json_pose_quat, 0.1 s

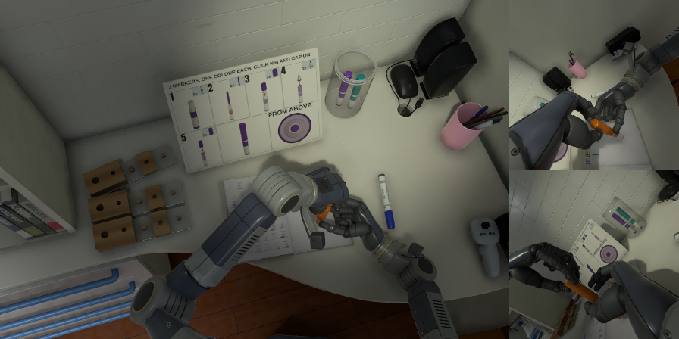R 464 28 95, -1 100 7, 100 1 0, 26, tips 15 26 124, 24 68 126, 7 67 126, -10 41 66, -22 39 59. L 464 34 149, 1 -3 -100, -50 86 -3, 11, tips 15 -33 125, 24 -59 126, 6 -59 125, -10 -43 56, -22 -41 51. Base. Camera 127 176 1132, 39 1 -92, 6 -100 1
{"right": {"position": [0.464, 0.028, 0.095], "rotation": [0.520, -0.482, -0.483, -0.514], "gripper": 0.026, "thumb": [0.015, 0.026, 0.124], "index": [0.024, 0.068, 0.126], "middle": [0.007, 0.067, 0.126], "ring": [-0.010, 0.041, 0.066], "little": [-0.022, 0.039, 0.059]}, "left": {"position": [0.464, 0.034, 0.149], "rotation": [0.001, -0.260, 0.966, -0.018], "gripper": 0.011, "thumb": [0.015, -0.033, 0.125], "index": [0.024, -0.059, 0.126], "middle": [0.006, -0.059, 0.125], "ring": [-0.010, -0.043, 0.056], "little": [-0.022, -0.041, 0.051]}, "base": [0.000, 0.000, 0.000]}

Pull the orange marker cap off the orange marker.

{"right": {"position": [0.463, 0.027, 0.096], "gripper": 0.016, "thumb": [0.015, 0.031, 0.124], "index": [0.024, 0.062, 0.126], "middle": [0.007, 0.061, 0.126], "little": [-0.021, 0.039, 0.059]}, "left": {"position": [0.464, 0.034, 0.150], "gripper": 0.000, "thumb": [0.017, -0.044, 0.122], "index": [0.022, -0.050, 0.123], "middle": [0.006, -0.056, 0.124]}}
